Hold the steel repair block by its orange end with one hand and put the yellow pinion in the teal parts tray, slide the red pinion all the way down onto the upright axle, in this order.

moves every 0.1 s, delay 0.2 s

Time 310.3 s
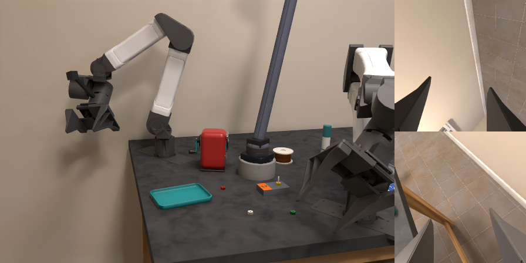C516 R424569492490563423402505517075 L551573388438554443576559472075

hold
R504499498500497502500 L500495505500501498500
R510498495499491505500 L500487514499503495500
R518498491499483510500 L500475526498506491500
R526498487499476516500 L499464538497509488495
R532498484498470520500 L500460548494517486500
R536499483498467522500 L502461556490526486500
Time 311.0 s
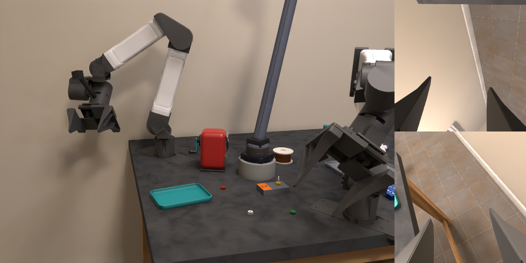C516 R430569489498562422400493498075 L550564396439558446579551465070

R537499483496465522500 L504466557487533488500
R537499484495465522497 L506471553486537491496
R536499485493464522500 L507476548486539494500
R535501486492464522500 L507480543486540496500
R536502487491464521500 L507485540486541496500
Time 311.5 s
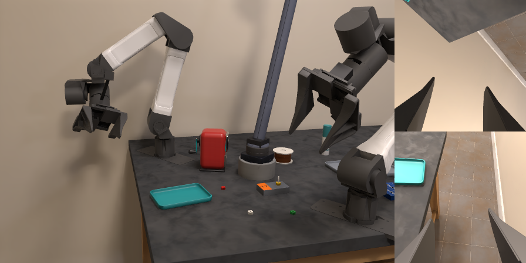C516 R447569481519561423425459449072 L551547420426559468556528422066

R536502488490464520500 L507489536486541497496
R535502489489464519500 L507492534486541498500
R534503490488464518497 L508493531486540499500
R534504491487464518500 L508496531486541499500
R534504492486464517500 L508499530486541499496
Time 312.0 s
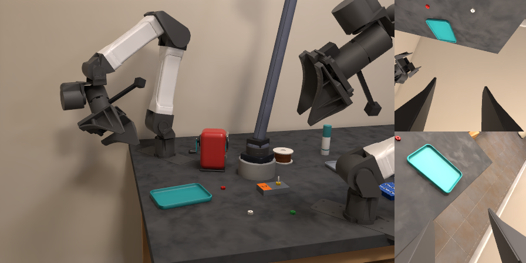C516 R463570476543560432481433429069 L553541437419559507497507400062

R533505493485464516500 L509502530485541499500
R532507493485464516500 L512506530484541499500
R532507493484463515500 L513510529482540499500
R533507493484463514497 L512513528480539500500
R533508494483464513500 L511517526478537500500
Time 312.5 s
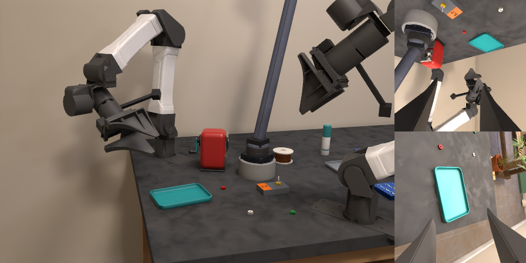C516 R479573472563559449537420453069 L557542451435565540438485423058

R533508494482464513500 L511521524476536501500
R532508494481464512500 L510523520474534503500
R532508494481464511500 L510524517473532504500
R533509495480464509500 L509526515471530506500
R533510495479464509500 L507528513470528508500
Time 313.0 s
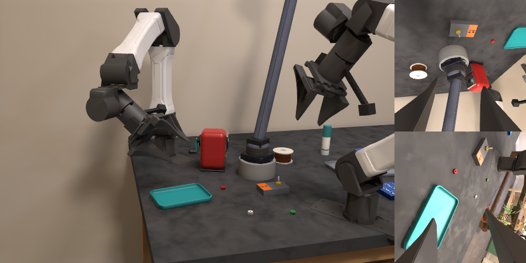C516 R495576469574561473565424508066 L562551463459580543409464480058

R533510494479464508500 L505529510469527509500
R533509493479465507500 L503529506469526511500
R534509494478465507500 L501529504469525512500
R534510495478465506500 L500527503469525513500
R535511495477465506500 L498525500469524513500
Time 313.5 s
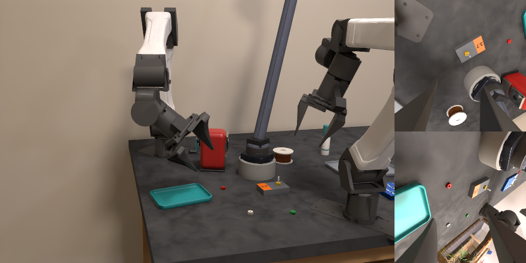C516 R511580466576565495551445566066 L565565468462591518419458541058

R535511493477465505500 L495522496468524514500
R535512493477465505500 L494520495468524514500
R536513492477465505500 L493520496469524514500
R534513493478467504500 L493518498472522513500
R530512493480471503500 L494515498476519511500
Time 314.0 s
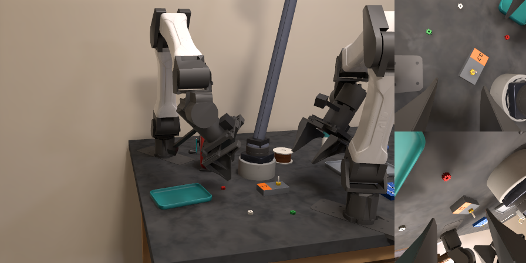C516 R528585463568572512505479598066 L564576466446583489452480585058

R522510495485478503500 L495511499482514509500
R515507496490485502500 L497507500489509506500
R508504497494492501500 L498504501494505503500
hold
hold
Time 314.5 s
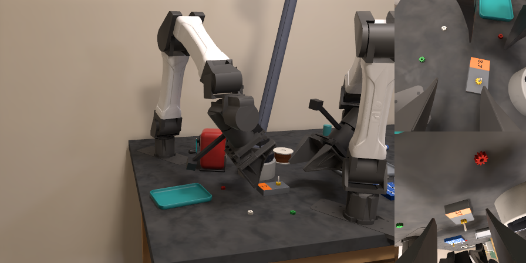C516 R537589462561578517474499596066 L562581465434572480471500596058

hold
R508504501499498498495
R515507504498496495492
R517509505498496494500
R515510504498497495500
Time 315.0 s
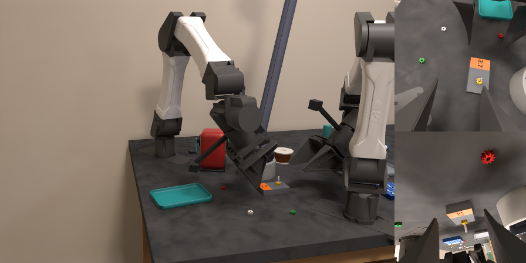C516 R540590462562576517471502596058 L562581465433572480472500596058

R510510502499498497500
R505510501500499498500
hold
R502503501501499499497
hold
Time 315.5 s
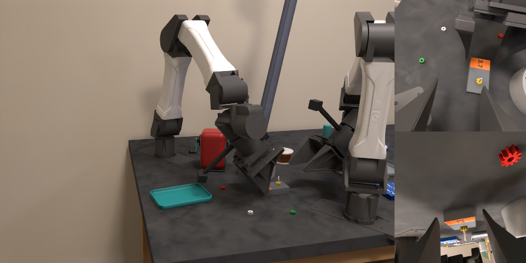C516 R544594463565574518469505595058 L562581465433572480472500596058

R501500500500500499467
hold
hold
hold
R502500500500502500500
R504499499499505500500
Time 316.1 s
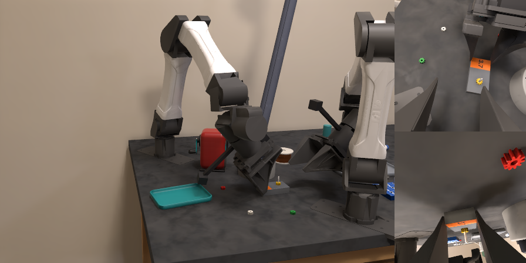C516 R544595463565574518469505595039 L562581465433572480472500596058

R506499498499509500500
R508499497500513500500
R509499496500515500500 L502502501502501499478
R510499496499515500500 L507506500504501495500
R510500496499515500500 L509509499506499491469
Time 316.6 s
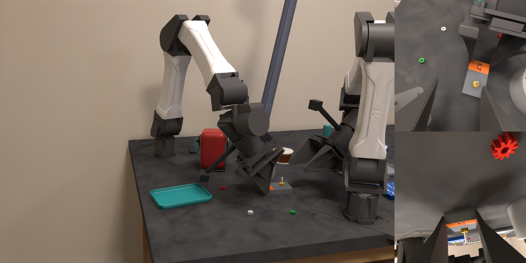C516 R547594463567573509483504598039 L562581465434572481472500596054

R510500496500515500500 L507510498508496489500
R510500496500516500500 L504510499508495490500
R509501496500516500500 L501508500506495492500
R509501497500516501500 L501506500504497495500
R509501497500515501500 L500503500502499497500
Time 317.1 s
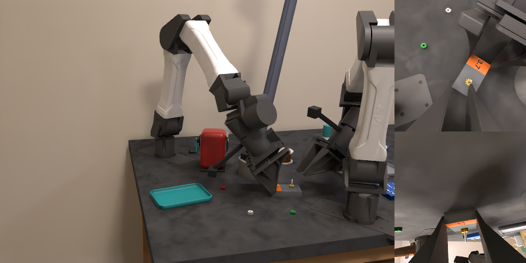C516 R552594462569572494506503600039 L565585465445582486466494594023

R508503498500514501500 L500502500
R506505498501512501500
R503506499501508502500 L501501500
hold
hold
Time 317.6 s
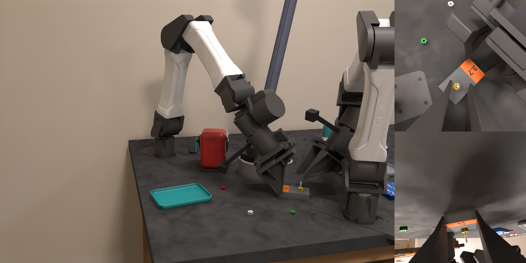C516 R556593461567572482524502597039 L565586465447584487465492593023

hold
L501508497498498499500
L500515495497497499500
L500519496
L500518499
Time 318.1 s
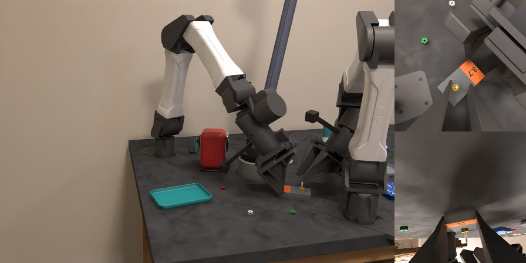C516 R557594461567572481525502597039 L565588464448584484464495593023

L501515500
L500512500
L500507500
hold
L501503501500499499477
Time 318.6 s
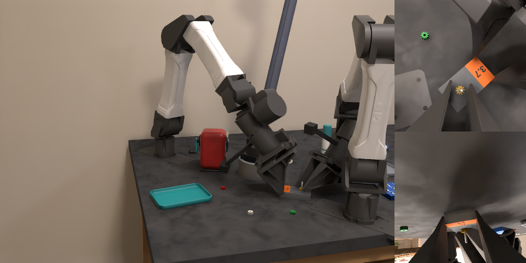C516 R557594461567572481525502597039 L564594464447583483463495593023

hold
L502503500
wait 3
L502493500
L502483500
L502475500502499498500
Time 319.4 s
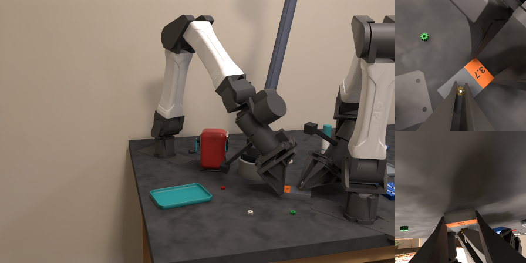C516 R557594461567572481525502597039 L564594464447583483463496593010

L503473500504497498500
L505473500510491496500
L507473499515485494500
L508472498520480492500
L508469497522478490500
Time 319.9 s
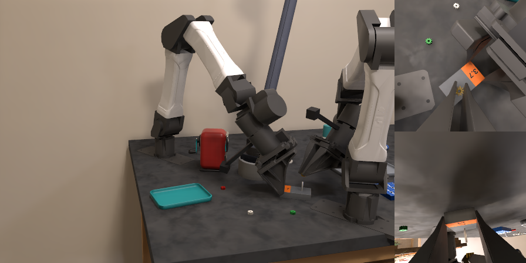C516 R557593461567572481525502597039 L565582464451586487456489589010

L508467496524477490500
L507466496524476490500
L504466497524476491500
L501465499525477492500
L497463499525477494500
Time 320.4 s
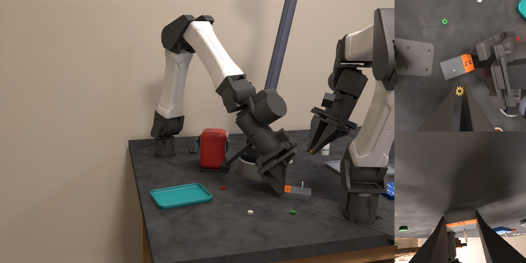C516 R557593461567572481525502597039 L569567464466594507425468559010

L495461498526477494500
L492460497525476496500
L490459497525476497500
L486457498525475499500
L483455499525474500500
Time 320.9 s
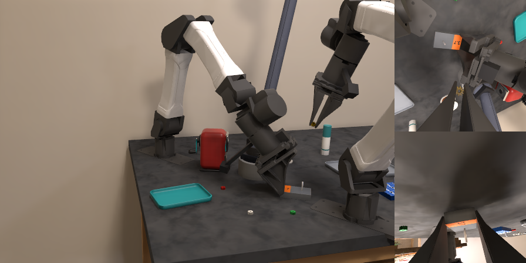C516 R557593461567572481525502597039 L566549463465588533409460510010

L478457500523473500500
L473459499521472499500
L467464498518471498500
L463469497516470497500
L459478496514469494500
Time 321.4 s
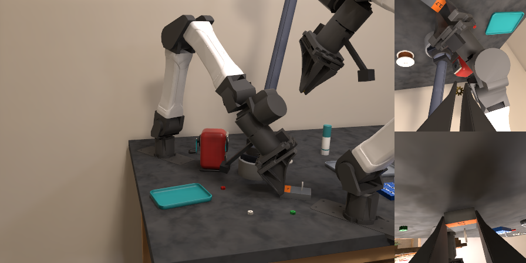C516 R557593461567572481525502597039 L555529462447573542417465456010

L456487495512469490500
L455498494511470486500
L456508493511471483500
L462517491511472481500
L465524490512473479500
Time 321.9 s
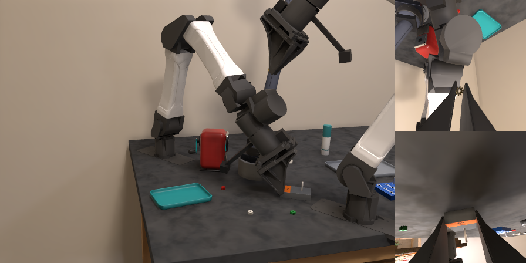C516 R557593461567572481525502597039 L535523459440575529446489417010

L468528492512474478500
L471530494512475477500
L475531494513475477500
L477532494513475476500
L480532495513476476500
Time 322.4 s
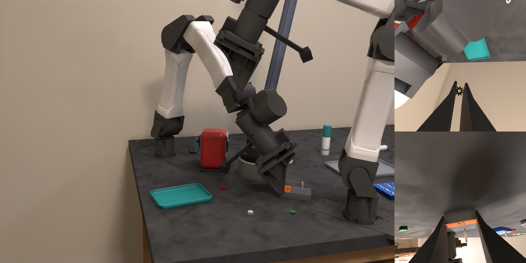C516 R557593461567572481525502597039 L519535456458588523486518403010

L482533497513476476500
L484534498513476476500
L483535500513475476500
L483535501513475476500
L482536502512475477500
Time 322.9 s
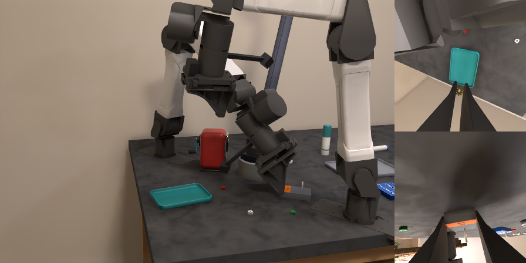C516 R557593461567572481525502597039 L510550454483594530534534412010

L482537503511475477500
L482540503511474477500
L481544504511474477500
L479548505510474478500
L479548506508475481500
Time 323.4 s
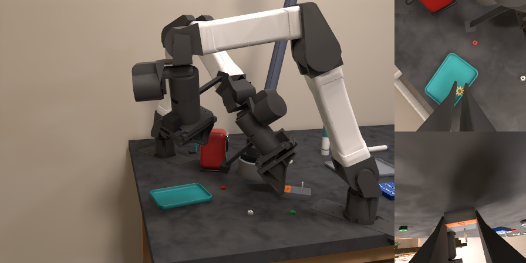C516 R557593461567572481525502597039 L502568455502589545577527442010

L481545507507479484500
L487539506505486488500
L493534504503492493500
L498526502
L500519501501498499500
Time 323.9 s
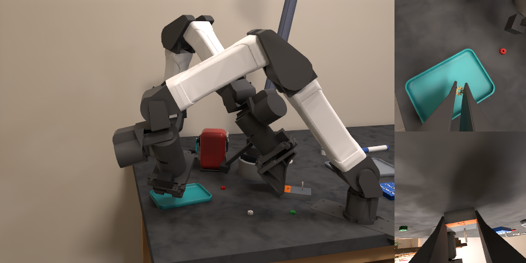C516 R557593461567572481525502597039 L493589458508583556596509472010

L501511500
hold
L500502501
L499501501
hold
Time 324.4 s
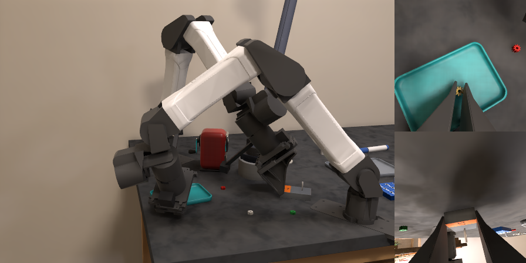C516 R557593461567572481525502597039 L493595458508582556596508474010

L499501500
L499503500501499500511
hold
L499501501
hold
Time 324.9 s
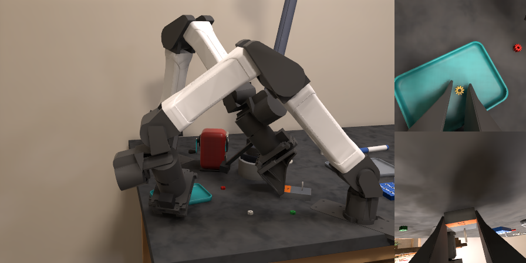C516 R557593461567572481525502597039 L493596458508582557596508475021

L499498500
L499489500
L502478502500500500503
L516474506500501500500
L531478509
L545488512500501499500
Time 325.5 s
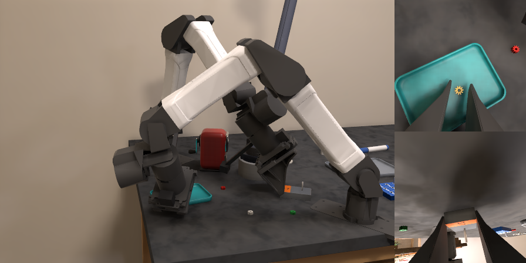C516 R557593461567572481525502597039 L494591458508582556596508475024

L548497515
L540504518
L528508521501500500500
L516509520
L509508518
